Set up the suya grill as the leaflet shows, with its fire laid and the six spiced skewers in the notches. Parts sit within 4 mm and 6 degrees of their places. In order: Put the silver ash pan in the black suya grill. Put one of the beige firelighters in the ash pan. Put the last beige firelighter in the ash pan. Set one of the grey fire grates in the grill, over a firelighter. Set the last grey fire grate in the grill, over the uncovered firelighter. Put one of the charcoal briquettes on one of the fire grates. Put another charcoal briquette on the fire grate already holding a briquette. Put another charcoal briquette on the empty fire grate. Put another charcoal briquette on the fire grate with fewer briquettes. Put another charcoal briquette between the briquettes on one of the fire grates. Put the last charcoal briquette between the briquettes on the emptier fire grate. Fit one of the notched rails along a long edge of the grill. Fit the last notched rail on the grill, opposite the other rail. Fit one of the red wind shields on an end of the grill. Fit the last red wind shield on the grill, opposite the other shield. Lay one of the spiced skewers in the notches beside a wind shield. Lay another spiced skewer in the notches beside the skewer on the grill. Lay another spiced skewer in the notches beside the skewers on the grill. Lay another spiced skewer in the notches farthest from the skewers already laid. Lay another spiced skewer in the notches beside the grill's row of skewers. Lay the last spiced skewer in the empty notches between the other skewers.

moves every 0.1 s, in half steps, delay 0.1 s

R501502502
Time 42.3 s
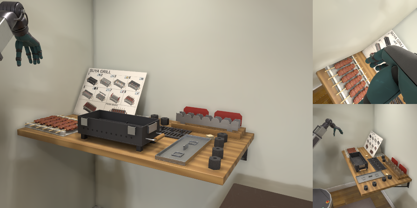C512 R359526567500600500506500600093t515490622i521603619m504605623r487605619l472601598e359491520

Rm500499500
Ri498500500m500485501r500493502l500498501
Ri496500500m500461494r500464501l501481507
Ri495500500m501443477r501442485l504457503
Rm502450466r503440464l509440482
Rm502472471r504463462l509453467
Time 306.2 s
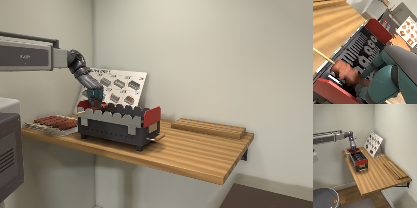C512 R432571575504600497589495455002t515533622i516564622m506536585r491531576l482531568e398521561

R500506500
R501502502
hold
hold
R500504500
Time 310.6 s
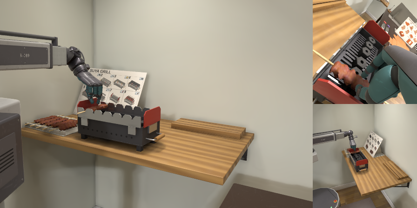C512 R431568575504600497589495455002t515533622i516564622m506536585r491531576l482531568e397518562

R481460512501500502500t501506498i501494499r500500499
R464456523502500503500t500494501i499505501m500500501r500500501l500501502
R443470537502502506500t499485503i498513502m500501503r500500502
R424492549503502508500l500501502
R416514555505502509500
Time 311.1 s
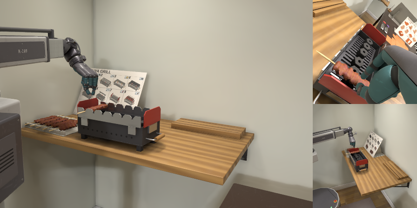C512 R423558580502600499589498454002t515533621i515564622m506535585r491531577l482532569e391510566

R417532552505504509500i500502500l500500501
R426552548505504509500
R438572541506502511500
R455588530506502511500
R468598520506502511500
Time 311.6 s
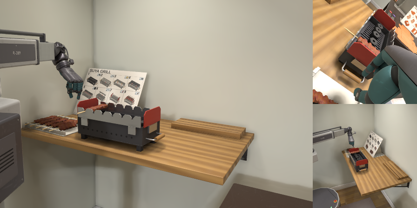C512 R402569594494600503587507452012t515525622i515569623m506536587r491531578l481532570e377516578

R481598512505502509500
R491588507
R497566502502500503500
R500540500
R502518499
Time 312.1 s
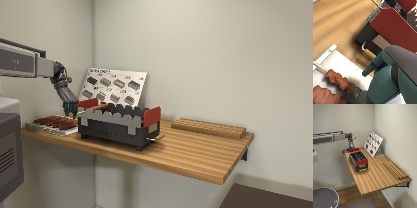C512 R396592597488599506586513451012t515525622i515569623m506536587r491531578l481532570e376535580

R501506502
hold
hold
R500510500
R502520499501500502500
R503524500
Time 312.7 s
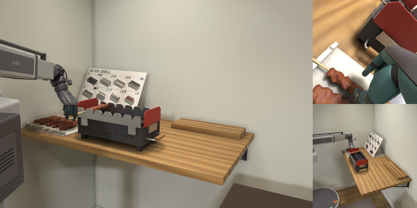C512 R396595597488599507586514451012t515525622i515569623m506536587r491531578l481532570e376537580

R500524500
R497522502
R495518504
R495516504
R497514502
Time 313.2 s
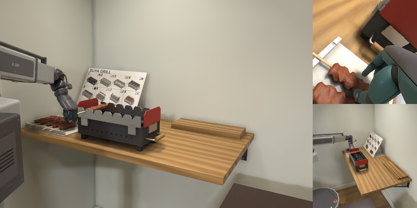C512 R396600597487599507586515451014t514524622i515569623m506536587r491531578l481532570e376541580

Rt501502499
R500504500
Rt501503499
hold
Rt500501500i500499500
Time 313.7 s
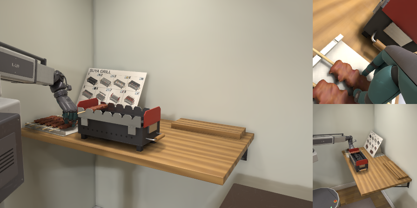C512 R395601598487599507586515451014t515524622i515569623m506536587r491531578l481532570e375543580

Ri500496500
hold
Rt500501500i500496500
Rt501511497i501491498m500500499r500500499l501500500
Rt503530489i504473492m500499496r500499496l501500497
Rt506543477i508459480m500498496l502499496
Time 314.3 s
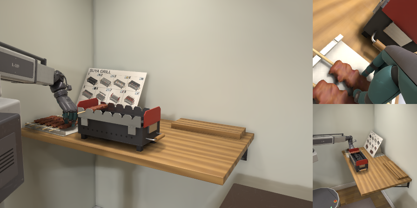C512 R395601597487599507586514451011t515524622i515565623m506536587r491531578l482532570e375543580

Rt506540476i509460477m500498496r500499496
Rt506539477i509460477m500498496r500499496l502500496
Rm500498496r500499496l502500496
Rm500499496r500499496l501499496
Rm500499496r500499496l500499496
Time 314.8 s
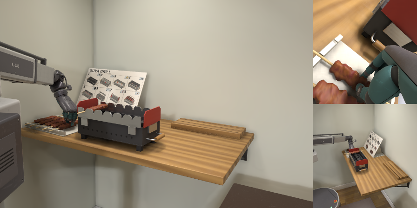C512 R395601598487599507586515451000t516534620i516558621m506533580r492530573l483531564e375542580

Rm500499496r500499496l500499496
Rm500499496r500499496
R500494500m501499496r500499496l501501498
R500480500
R503458500501500502500m500500497r500500497l500501499
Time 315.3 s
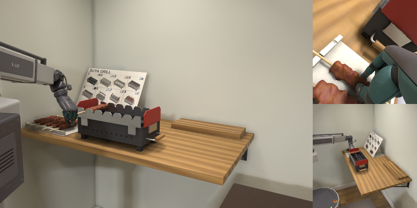C512 R395600597487599507586515451000t516535620i516558621m507532574r492528567l483530558e375542580

R506438498504500505500
R515418490506500511500
R527406486509498518500i509461477m500501498r500501498
R541406478512498521500
R552412469513498523500
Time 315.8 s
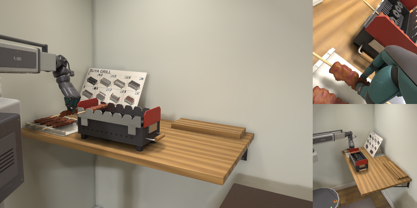C512 R398581596479597512585524452000t515535620i516558621m507532571r492528565l483531556e381524575

R563424464513498523500
R574432458512498521500
R581444454510498523500
R587454452511498524500
R590466450513498523500
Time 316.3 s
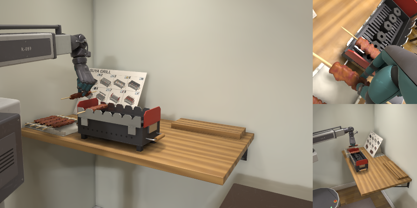C512 R415560586459588522578547458000t515535620i516558621m507533570r492529564l483531556e405504559

R593476447512498521500
R592494449512498521500
R584516452510498520500
R561544465507498515500
R541564478505500509500
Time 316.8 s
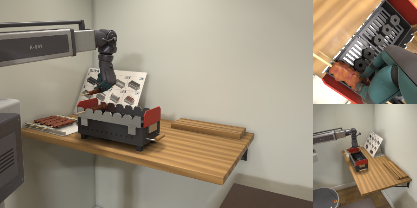C512 R439555572441574531566567466000t515535619i516558621m507533570r492529564l483531556e435502542

R518558491502500503500
R506540498t507535478r500500498
R500522500
hold
hold
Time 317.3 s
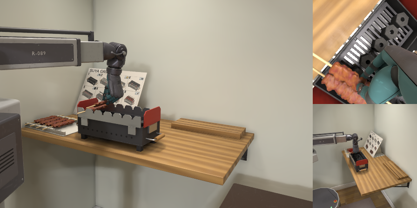C512 R444567569437571532563571468000t515535619i516558621m507533570r492529564l483531556e442512539

hold
R505510496498504501500
R511520491498508501500
R508526494
R503528498
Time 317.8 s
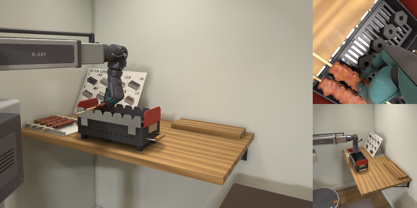C512 R446569568438571534562571465000t515535619i516558621m507533570r492528564l483531556e442513538

R500524500
R500520500
R500512500
hold
hold
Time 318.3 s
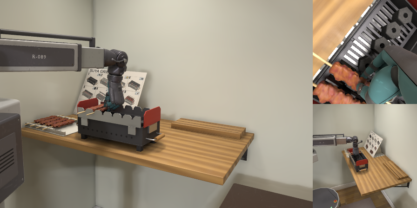C512 R446574567438571534562571465000t515535619i516558621m507533570r492528564l483531556e443518538

Rt504520491i504478491r500500499
Rt501500500i500501500r500500501
Rt500499500r499500500
Rr500500499
Ri500499500r500500499
Rt500500499i500501500
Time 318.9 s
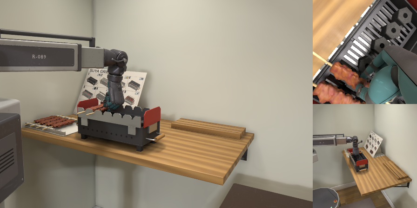C512 R446574567438571534562571465000t516533620i516560622m507533570r492528564l483531557e442518538

Rt500499500
Rt500499500
Rt500496502i499507501m499504517r499503514l499501514
Rt500497502i499508501m499503516r499503513
R497502502495498494500r499502509l500501510
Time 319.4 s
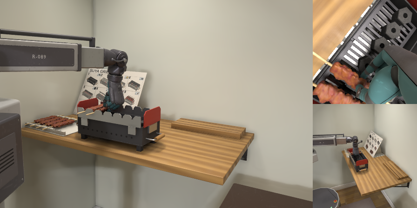C512 R446574567438571534562571465001t515531620i516563622m507533574r492529568l483531560e442518538

R495498507490494480500t500499501i500501501m500502504r499501503l500501504
R493494508485494471500t500501500i500501500m500501501r499500500l500501501
R495492504483498468500m500500499r500500499
R497490502484500467500t500503500i500498500m500500501r501500500l500501501
R495486504484500467500t500504500i500495499m500500501
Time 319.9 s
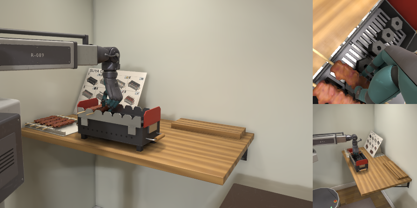C512 R445573568452584524575554461008t515529622i515569623m506536586r491531578l482532570e434515543

R492486506483500468500t500501500i500497500m500500501
R488486507483500468500i500498500m500500499r500500498l501500499
R483490508484500467500t500501500m500501500r499500500l501500500
R480496510484500467500i500497499m500500501
R480502510483500468500t500501500i500499500m500499500r500500499
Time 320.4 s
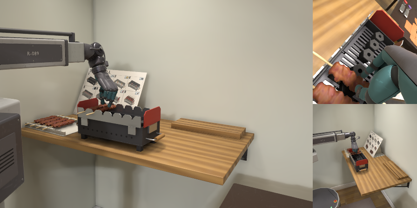C512 R444569569481598509587522455004t515532622i516565623m506536586r492531578l482533570e418514550

R482506509483500468500m500499500r500500499
R488506507487500474500
R494506505i500498500m500501500
Rt500502500i500499500m500500499
Rt499500500i500499500m500501500
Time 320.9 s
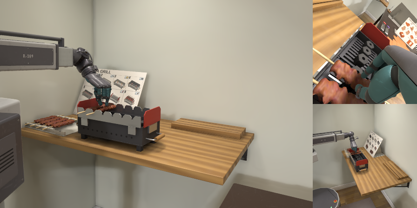C512 R441569570504600497589495454002t515533622i516564622m506536587r491532578l482533570e405519557

hold
R503504500m500500501
R504508499
R506512498499498498500
R506512498
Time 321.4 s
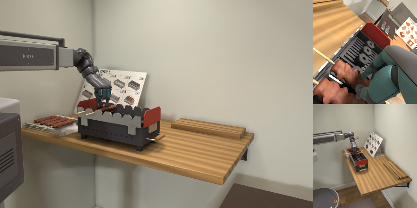C512 R442570570504600497589495454001t515533622i516563622m506536587r491532578l482533570e406520557

R503510498
R503508498
R504508499
hold
R503506500
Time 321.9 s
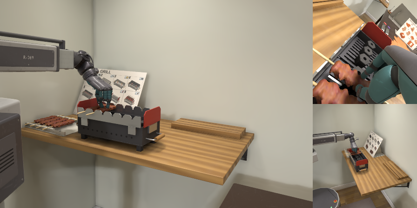C512 R443572569505600497589494455002t515533622i516563622m506536587r491532578l482533570e406521557

Rt501501500
R500502500
hold
Ri500499500
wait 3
R501496502
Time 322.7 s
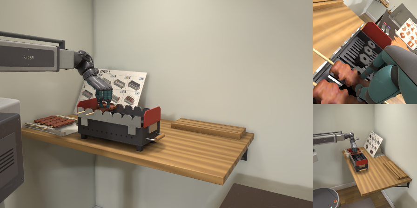C512 R443572569505600497589494455001t515533622i516562622m506536587r491532578l482533570e406521556

R501490502
R497486502
R491486505
R492492503
hold
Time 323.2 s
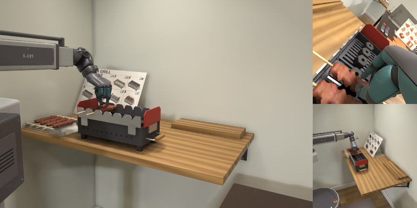C512 R442568570505600497589494455001t515533622i516562622m506536587r491532578l482533570e406519557

hold
R500492503t500498500i500502500
R495478504t500495500i499505501
R480464513500500503500t500492500i499508501
R460458524501502504500
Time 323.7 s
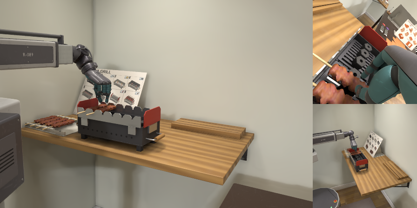C512 R441564570504600497589495455005t515530622i515565623m506536587r491532578l482533570e405516557

R440468537502502503500
R423482548502502506500
R415496551503502508500
R415508551503502508500
R414516552503502508500
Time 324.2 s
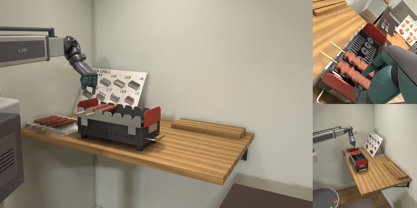C512 R421558582500600500588500453013t515525622i515570623m506536587r491532578l482533570e393509566

R414520552503502508500
R417528550505502509500
R422540546505502509500
R428554544503502508500
R437566539503502508500
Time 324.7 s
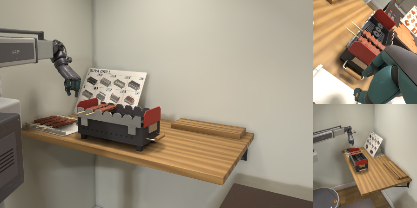C512 R398565595494600503587507452013t515525622i515570623m506536587r491532578l482533570e376512578

R449580532505502509500
R463588524505502509500
R475588514
R488580507502502503500
R497560502
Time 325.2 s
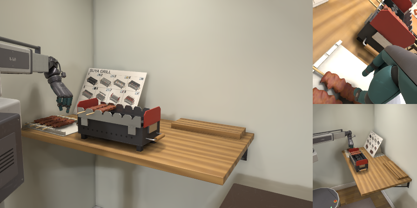C512 R387587602489599506586513450013t515525622i515570623m506536587r491532578l482533570e368529585

R501536502501500502500
R500520500
R500508500
hold
hold
hold
